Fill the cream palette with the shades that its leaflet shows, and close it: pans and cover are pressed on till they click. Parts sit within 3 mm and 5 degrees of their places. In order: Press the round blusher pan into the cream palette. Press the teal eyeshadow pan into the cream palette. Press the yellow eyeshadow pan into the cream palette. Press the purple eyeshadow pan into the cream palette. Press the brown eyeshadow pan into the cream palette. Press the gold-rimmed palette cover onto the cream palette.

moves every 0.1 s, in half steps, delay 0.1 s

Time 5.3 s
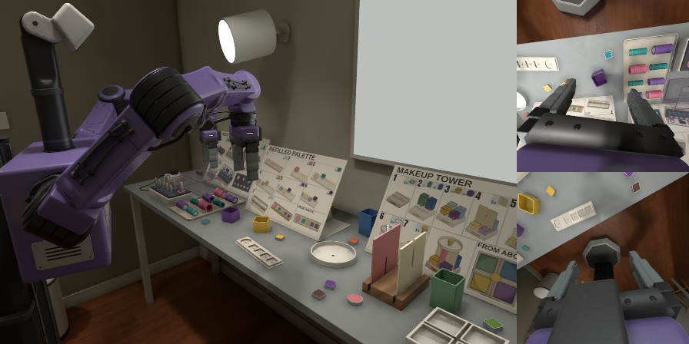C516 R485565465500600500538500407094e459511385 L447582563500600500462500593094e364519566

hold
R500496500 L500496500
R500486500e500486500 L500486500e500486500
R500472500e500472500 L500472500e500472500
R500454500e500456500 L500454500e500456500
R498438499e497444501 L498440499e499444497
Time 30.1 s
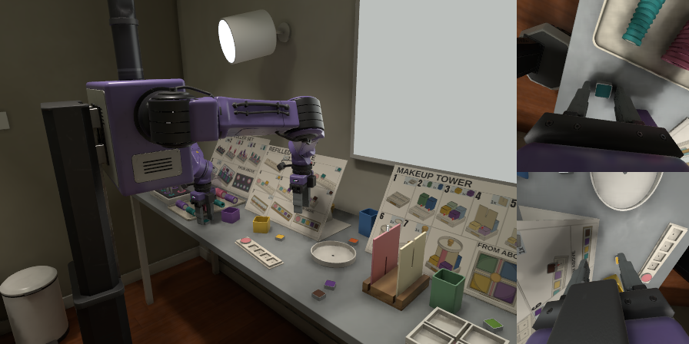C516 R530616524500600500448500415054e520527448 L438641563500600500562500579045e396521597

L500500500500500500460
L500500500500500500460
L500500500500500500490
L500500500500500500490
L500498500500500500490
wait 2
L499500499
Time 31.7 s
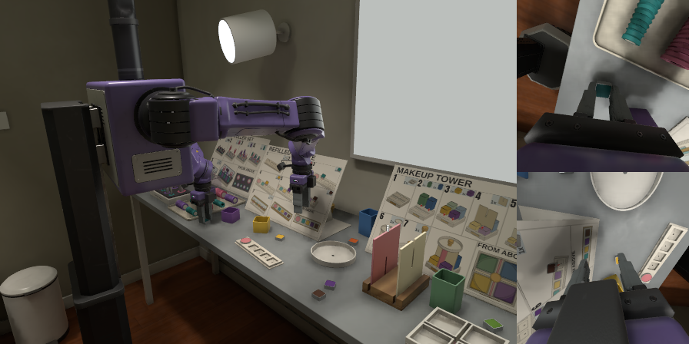C516 R530616524500600500448500415054e520527448 L439638563500600500562500578027e395520597

L564452425500512500500e578486486
L581474404500516500500e617496476
L593486392500518500500e638504463
L595494389500520500500e636514453
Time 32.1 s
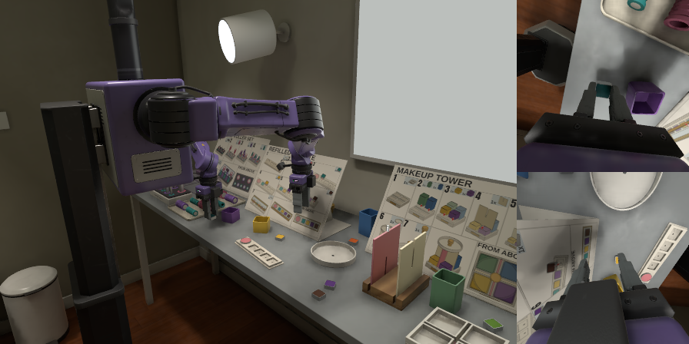C516 R529615524500600500448500415054e520527448 L447632553500600500567500574027e404517595

L595494386500520500500
L594494385499520499500
L594494385499518499500e616518428
L594494385499518499500e606520424
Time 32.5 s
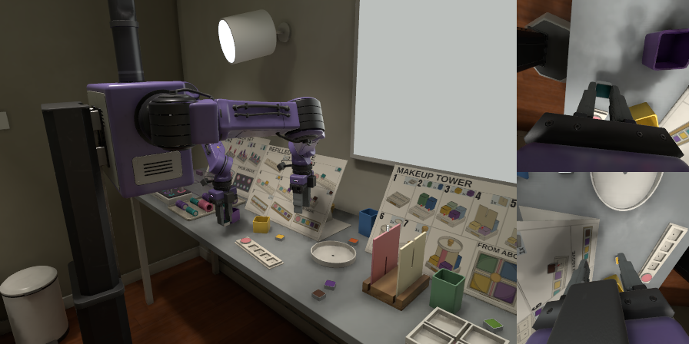C516 R530616524500600500448500415054e520527447 L462631536500600501574500567027e425519587

Re499496501 L595496386499520499500e596524420
L595496386499520499500e589526413
Re499502501 L592498389499518499500e582528412
L580512405499516499500e566536417
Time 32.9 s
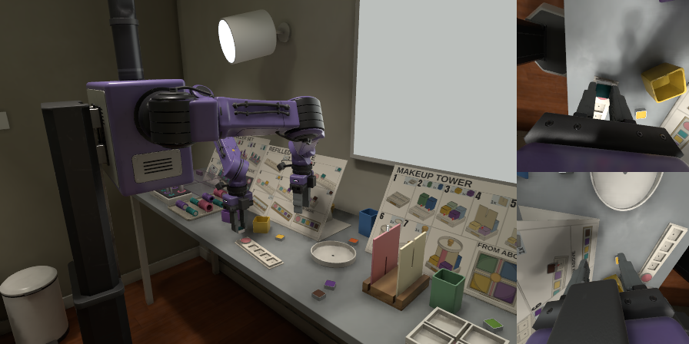C516 R530616524500600500448500415054e520527448 L476631519499600501581500559027e440522575

L565528424499512499500e548540433
L541536451e530542451
R500500500 L522536474
L508526491
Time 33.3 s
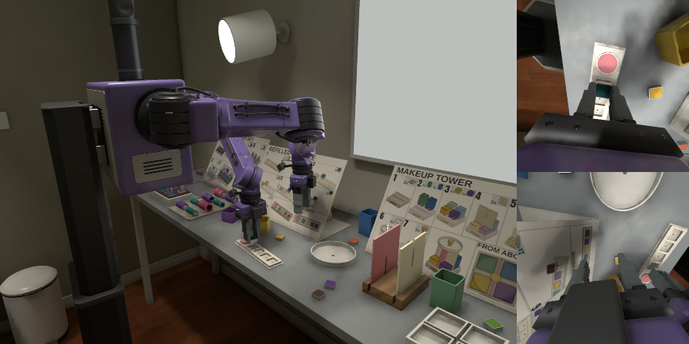C516 R530616524500600500448500415054e520527447 L486635507500600500584500554027e450529563

hold
L500508500500502500500
hold
hold
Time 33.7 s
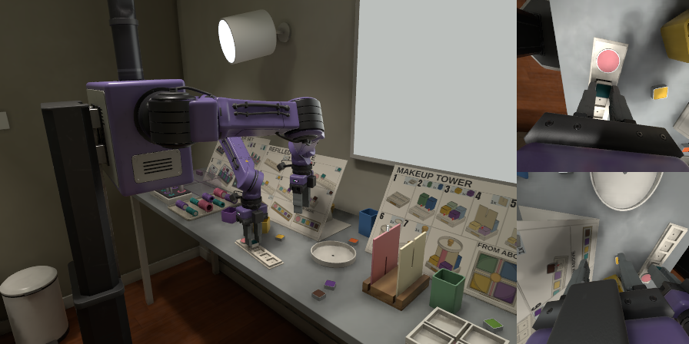C516 R530616524500600500448500415054e520527447 L487637506500600500584500554027e450531562

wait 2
L499500501500498500500
L500502500
L500506500
L501510501
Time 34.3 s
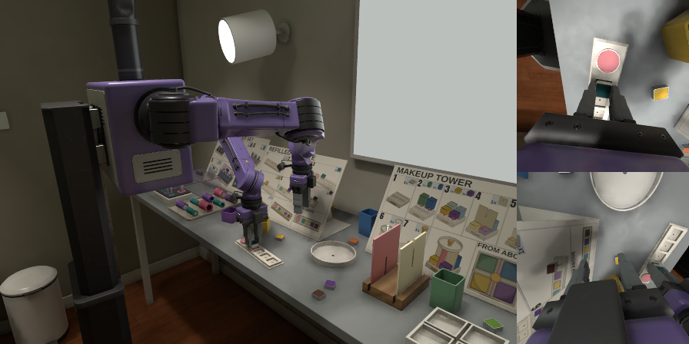C516 R530616524500600500448500415054e520527447 L487637506500600500584500554027e450531562

L500514500
L500516500
L499518499
L500522500
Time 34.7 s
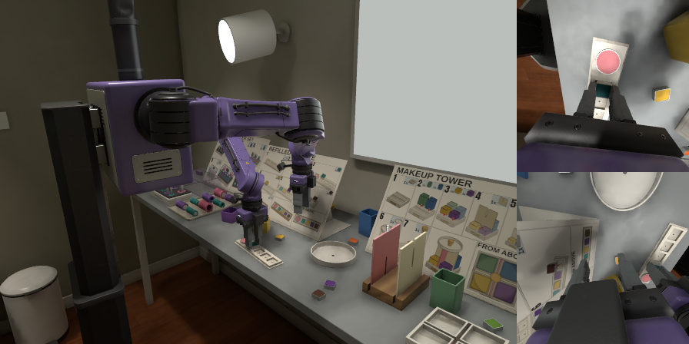C516 R529616524500600500448500415054e520527447 L487639506500600500584500554027e450532561

L500528500
L501526501
hold
hold
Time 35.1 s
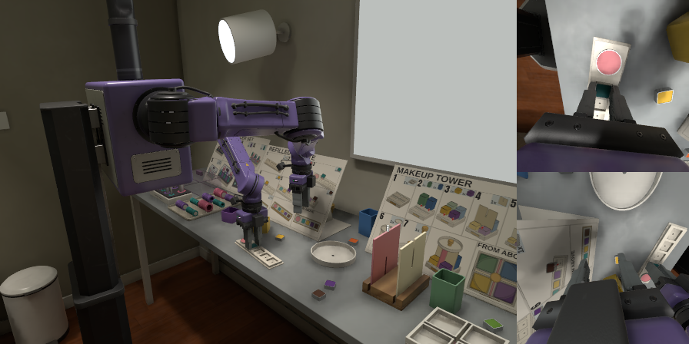C516 R529615524500600500448500415054e520527447 L486640506500600500584500554027e450533561

hold
hold
L501514501
L500504503
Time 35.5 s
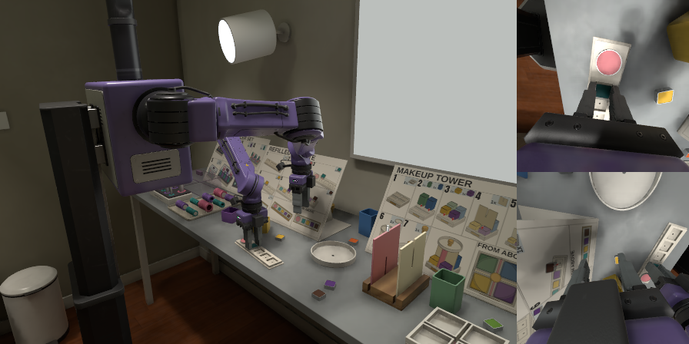C516 R529616524500600500448500415054e520527447 L487640506500600500584500554027e450533561

L501496501e496498507
L501490501
hold
hold
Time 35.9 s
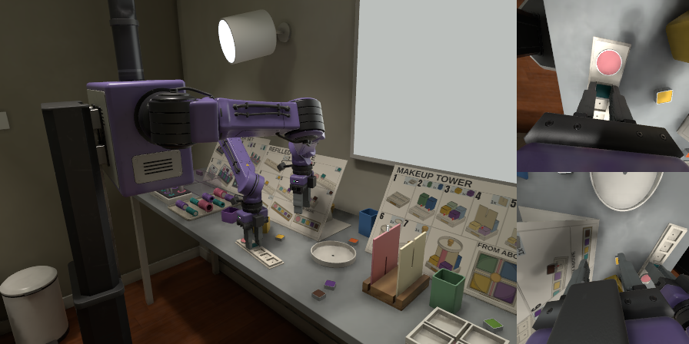C516 R530616524500600500448500415054e520528447 L487640507500600500584500554027e450533561

hold
L499496499
hold
hold
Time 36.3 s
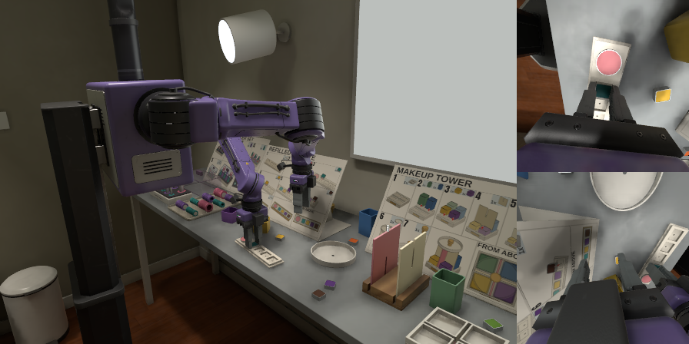C516 R530616524500600500448500415054e520527447 L487639506500600500584500554027e450532561

hold
hold
L500506500
L500512500
hold
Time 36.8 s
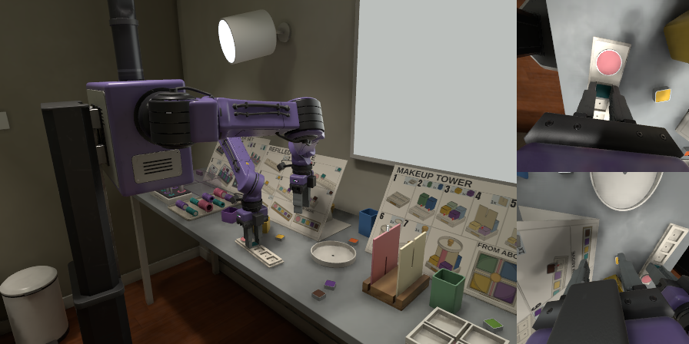C516 R530616524500600500448500415054e520527447 L487639507500600500584500554027e450532561

L500508500500500500517
hold
hold
hold
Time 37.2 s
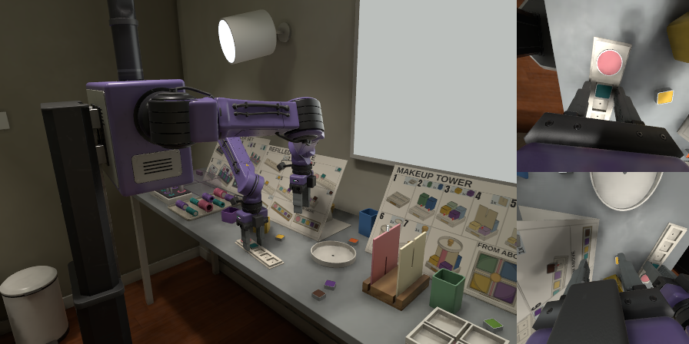C516 R529616524500600500448500415054e520527447 L487640506500600500584500554044e450533561

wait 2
L495468509
R497504500500500500490 L485438519e487454531
R479520499 L464424546e466434562
R455540498 L441432573e446438579
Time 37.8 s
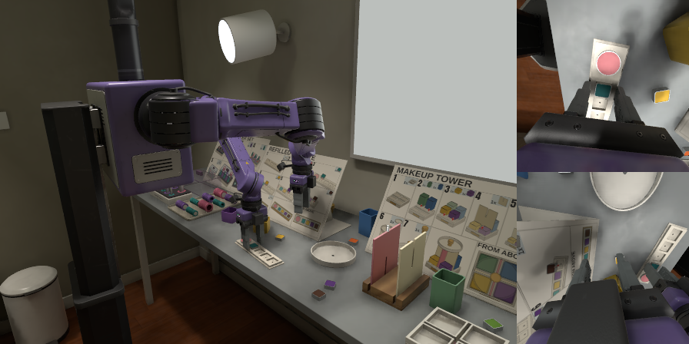C516 R530616524500600500448500415044e520528447 L486635508500600500584500554044e449528565

R433560497 L423448595e428442592
R422570497 L413458608e411444595
R422570497 L409464612e401450591
R426566496 L409466612e389456587
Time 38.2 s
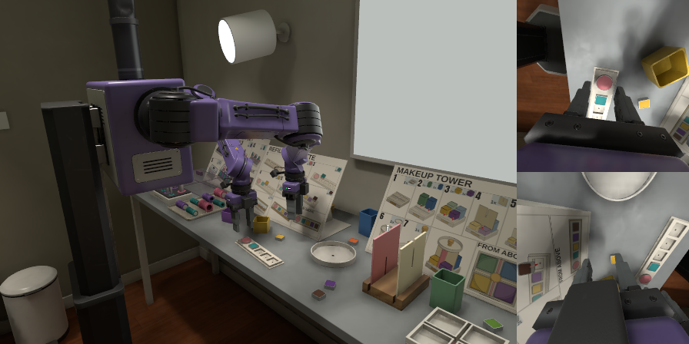C516 R520624524500600500448500415044e519532449 L475627522500600500584500554044e437519579

R442552497 L409466612e379456580
R456540497500498500500 L408466614e367462572
R474522498 L406466612e350466567
L406466612e340474554
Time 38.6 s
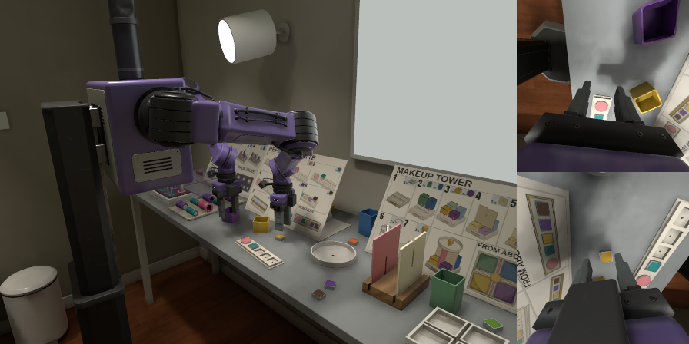C516 R511632523500600500448500414044e517536451 L461622539500600500584500554044e417513591

R494504500500500500500 L406466612e327482542
L409466609e318492528
L414470601e325504512
L424474588e334518499
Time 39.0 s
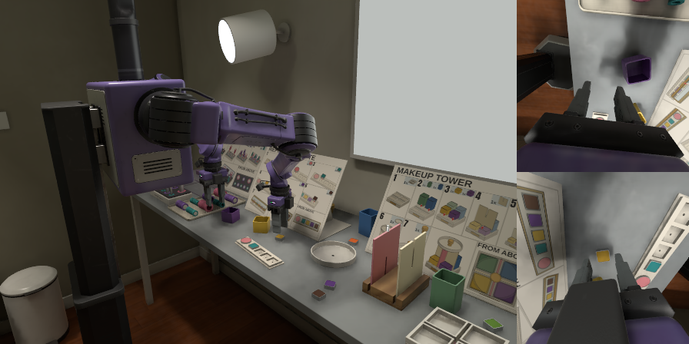C516 R510633523500600500448500414044e517537451 L448617556500600500584500554044e390511596

L442480566
L459486546
L477492527
hold
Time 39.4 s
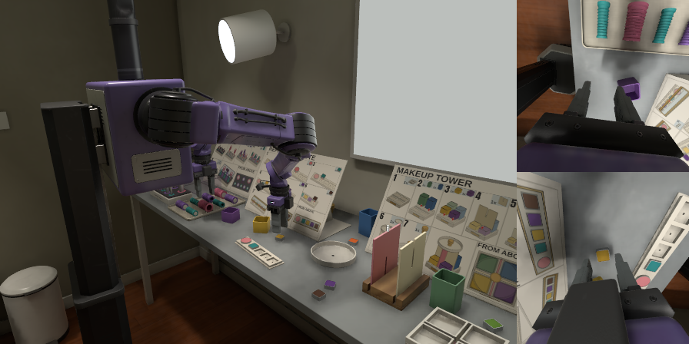C516 R510633523500600500448500414044e517537451 L439614566500600500584500554044e375513595

hold
hold
hold
R500520500500504500500
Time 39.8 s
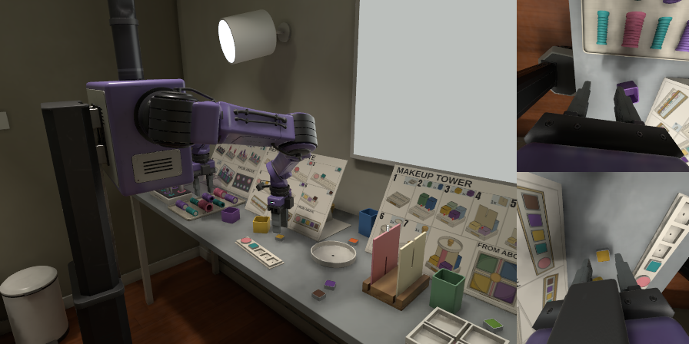C516 R510633523500600500448500414044e517537451 L438613568500600500584500554044e372515595

R500538500500508500500
R497546500500510500500
R497542500
R500526500
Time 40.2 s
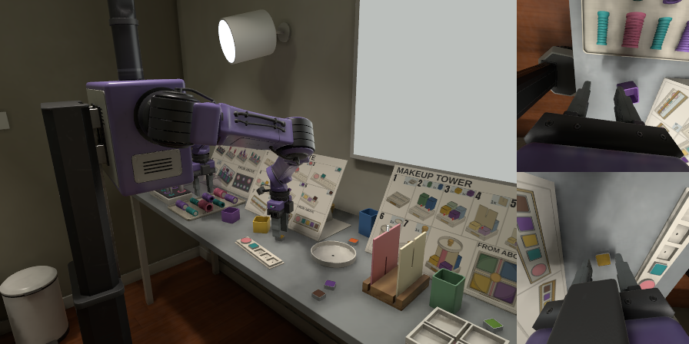C516 R510638523500600500445500416044e516539452 L438613568500600500584500554044e372515595

hold
R500506500
hold
hold
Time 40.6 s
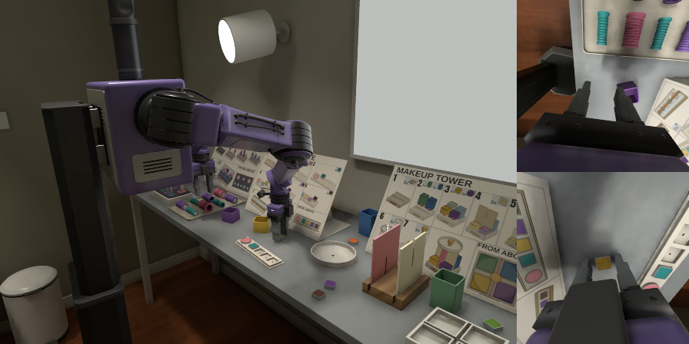C516 R510641523500600500444500417044e515541452 L438613568500600500584500554044e372514595

R500500500500500500460
R500500500500500500460
R500500500500500500470
hold
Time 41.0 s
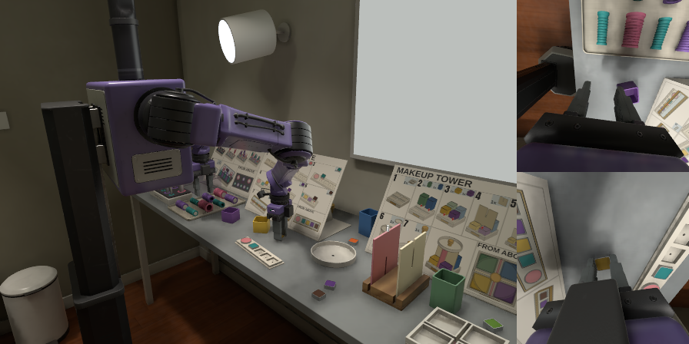C516 R510641523500600500444500417027e515541452 L438613568500600500584500554044e372514595

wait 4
R496470493
R490444485500502500500
R474436464500514500500
R456448441500528500500
R442468422499538501500
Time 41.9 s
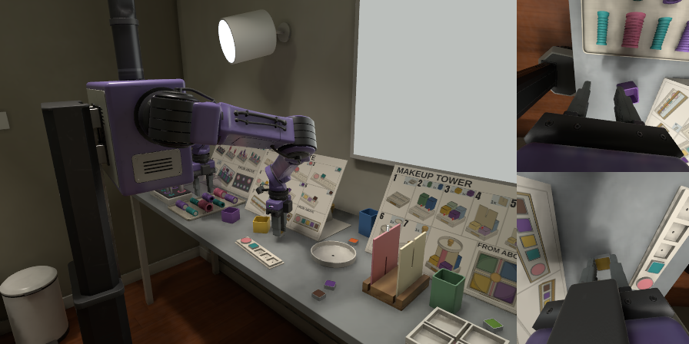C516 R509635522500600500443501418027e517537450 L438613568500600500584500554044e372514595

R433480411499544501500
R429488407499546501500
R432496409499544501500
R442512425499536501500e510512452
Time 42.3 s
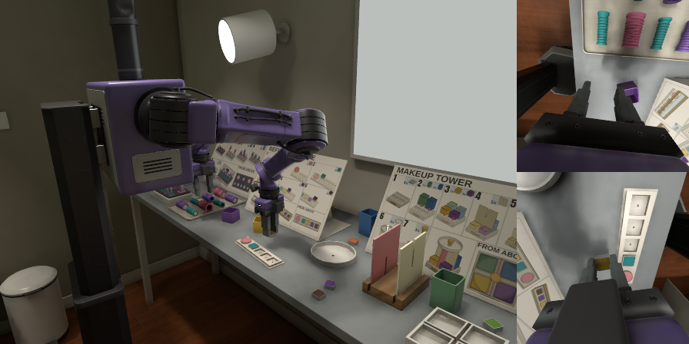C516 R499631508500600500425500434027e522533438 L438613568500600500584500554044e372515595

R458528443499526501500e502528466
R472538465500516500500e497532483
R487536482
hold
